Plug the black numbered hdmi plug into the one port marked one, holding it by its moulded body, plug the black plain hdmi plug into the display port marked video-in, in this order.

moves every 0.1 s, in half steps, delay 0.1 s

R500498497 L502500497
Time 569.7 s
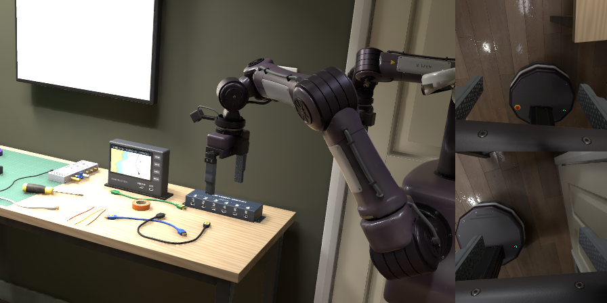C516 R598608651499600500555500584110e667543617 L507613568500600500555500584110e547545501

R501496496 L501496498
R502488497e496490502 L500488497e499492504
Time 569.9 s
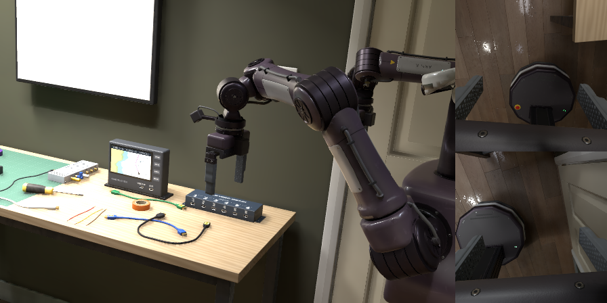C516 R598608651500600500555500584110e667543618 L507613568500600500555500584110e547545501

R501478498e496478502 L501478496e498480503
R501468498e496468502 L502470497e496470502
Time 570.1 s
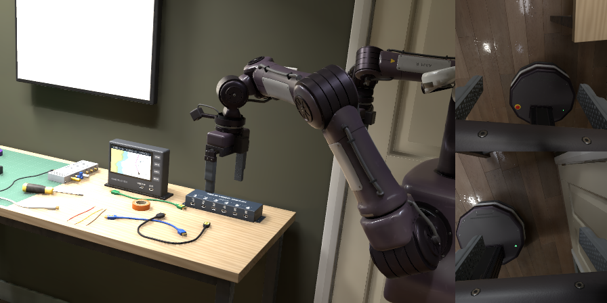C516 R598606652500600500555500584110e667542617 L507611568500600500555500584110e548544501

R501460496e496462502 L502462497e498464503
R501452496e493456500 L500454497e501460506
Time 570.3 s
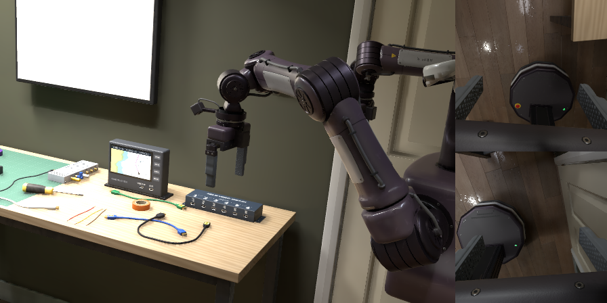C516 R598602652499600500555500584110e667539617 L507607568500600500555500584110e548540501

R501446496e489452495 L500446497e506458509
R501448498e491454496 L502448497e506458509
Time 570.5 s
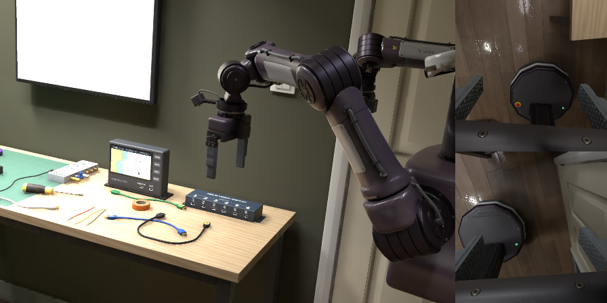C516 R598597651500600500555500584110e667534617 L507602568500600500555500584110e548536501

R501454498e493458500 L502454497e503460507
R501458498e493460503 L501458496e498462506
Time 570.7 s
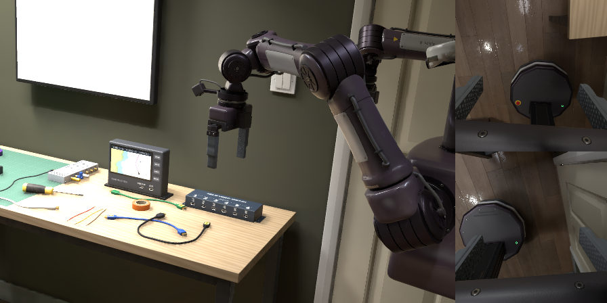C516 R598591651500600500555500584110e666529616 L507596568500600500555500584110e549531502

R500460497e495460504 L500462497e497462505
R501460496e496458502 L500462497e498462503
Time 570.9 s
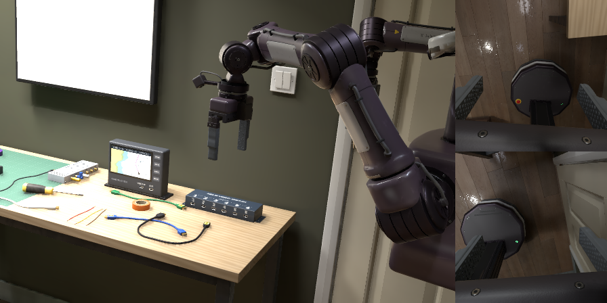C516 R598587652500600500555500584110e666524616 L507591568500600500555500584110e549526502

R501456496e494458501 L501458496e499460504
R501458496e495460504 L501458496e499462504
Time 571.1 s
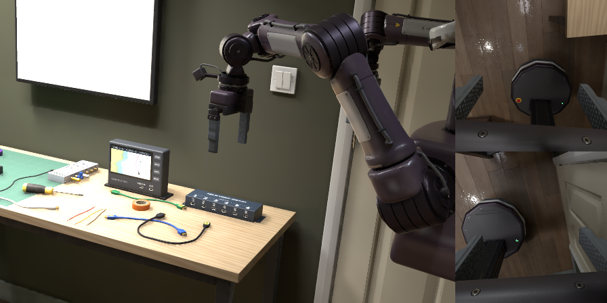C516 R598583651500600500555500584110e666520616 L507587568500600500555500584110e548522502

R502458497e493460503 L502458497e498462506
R501460498e494460501 L501460498e497462505
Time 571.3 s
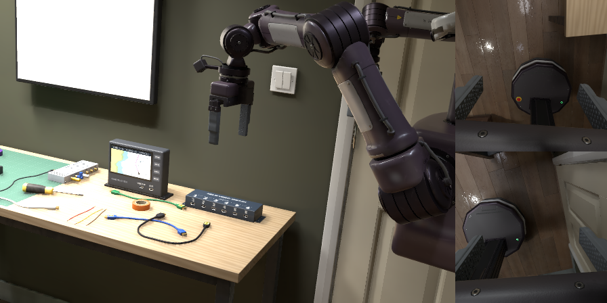C516 R598578651500600500555500584110e666515617 L507583567500600500555500584110e549517502

R500458497e494458501 L500460497e499462504
R501456496e494458501 L501458496e499460504
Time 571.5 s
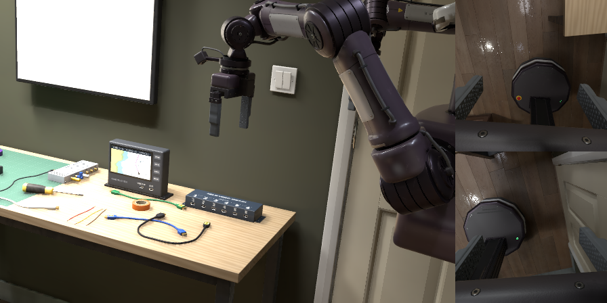C516 R598574652500600500555500584110e666511616 L507578568500600500555500584110e548513502

R501456496e494458501 L502456497e499460504
R502458497e495458504 L502458497e499460504
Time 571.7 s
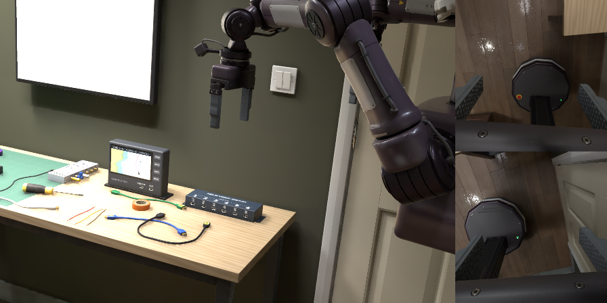C516 R598569651500600500555500584110e666506616 L507573568500600500555500584110e548508502

R502456497e493458503 L501458496e498460506
R500456497e493458503 L501458496e498462506
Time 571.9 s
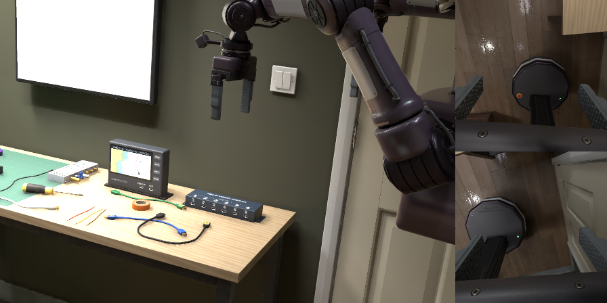C516 R598564651500600500555500584110e666501616 L507569568500600500555500584110e549503502

R500456497e492458501 L501458498e498462506
R501458496e494458501 L501460496e499462504
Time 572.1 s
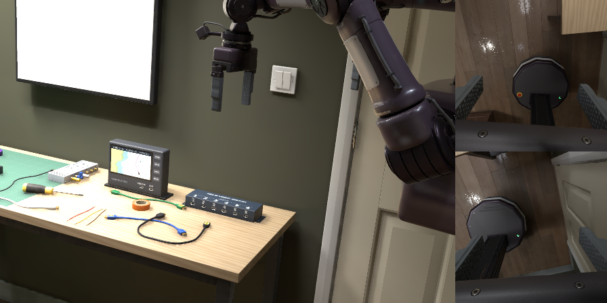C516 R598559651499600500555500584110e666497616 L507564568500600500555500584110e548499502

R502460497e496460502 L501460496e499462504
R502464497e497462505 L502462497e495464504
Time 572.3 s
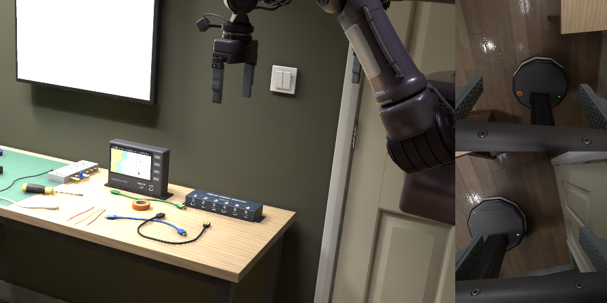C516 R598555651500600500555500584110e666492616 L507560568500600500555500584110e548494502

R501470496e497464510 L502470497e490466500
R500480497e497476508 L501482496e493478503
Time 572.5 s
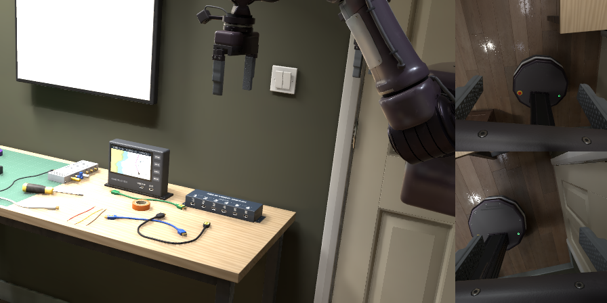C516 R598551651499600500555500584110e667488617 L507556568500600500555500584110e548490501

Le498492503
hold
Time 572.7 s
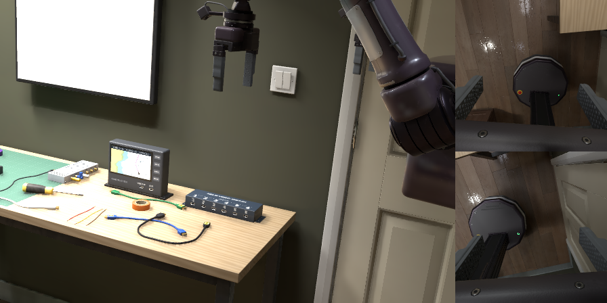C516 R598550652499600500555500584110e667485618 L507555568500600500555500584110e547487501

hold
hold
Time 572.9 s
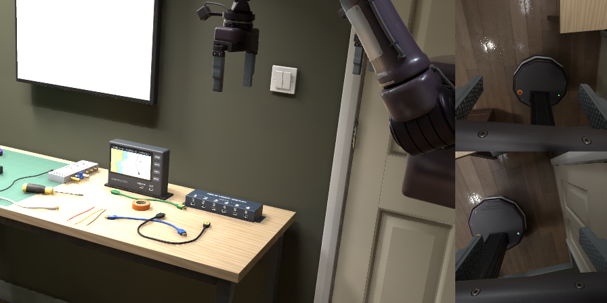C516 R598550652500600500555500584110e667485618 L507555568500600500555500584110e547487501

hold
L502498497 B501502499
B503505496
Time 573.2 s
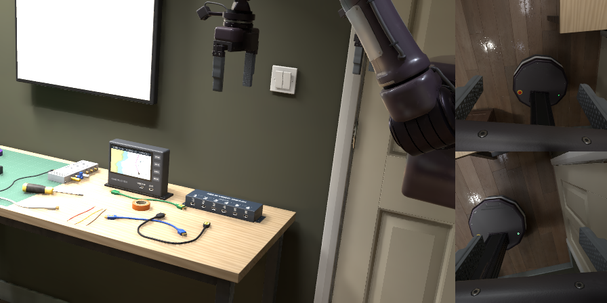C516 R598550652500600500555500584110e667485618 L507555568500600500555500584110e547487501

B506509492
B508513489
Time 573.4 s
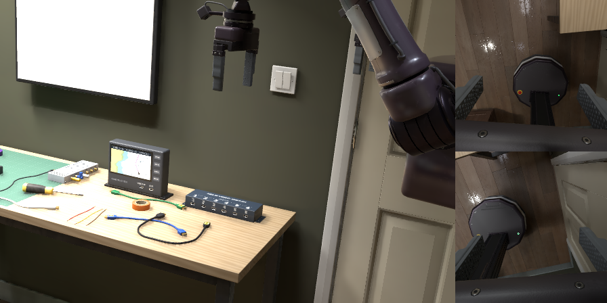C516 R598550651499600500555501583110e666485617 L507554568500600500555500583110e546487501

B510517486
B513521482
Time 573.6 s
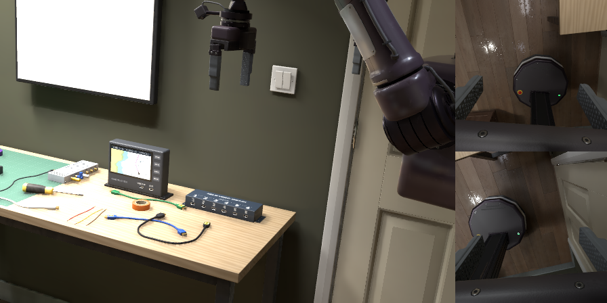C516 R597550651499600500557501582110e665485615 L505554569500600500556500583110e543487501

B515525479
B517528477
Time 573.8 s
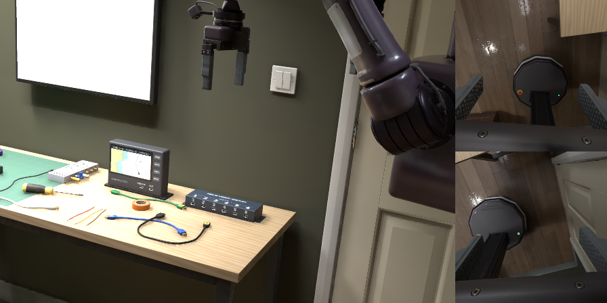C516 R596550649499600500559500581110e662485612 L501555570500600500559500581110e538487501

B519531474
B522534471
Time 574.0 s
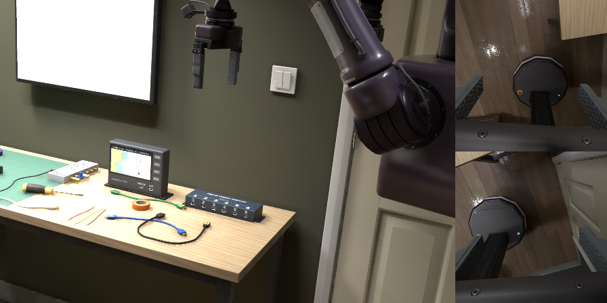C516 R594550647499600500562500579110e659485608 L496555571500600500561500579110e530487501

B524538468
B526541465
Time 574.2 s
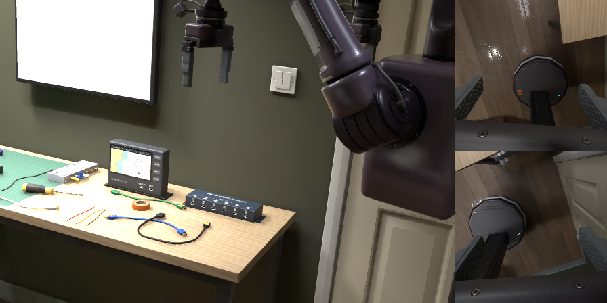C516 R592550645499600500565500576110e655485603 L491554573500600500565500576110e522487502

B527544463
B529546461
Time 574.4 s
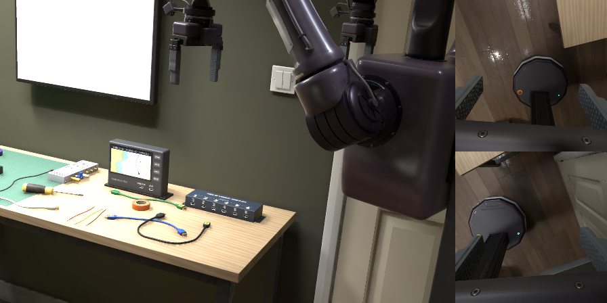C516 R588550643499600500569501572110e649485597 L484554577500600500569500572110e511487504

B531548458
B533551456
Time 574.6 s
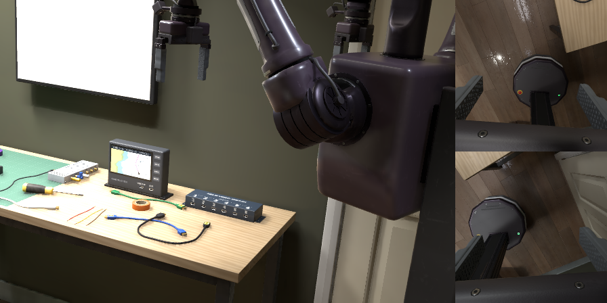C516 R584550640499600500573500568110e643485591 L476555580500600500573500568110e499487506

B534553455
B535555453
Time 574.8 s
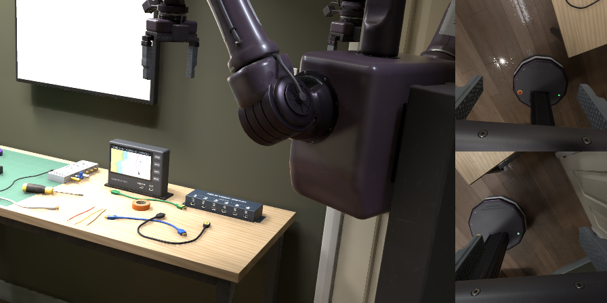C516 R581550638499600500578500563110e635485585 L468554585500600500578500563110e486487510

B537556452
B538558450
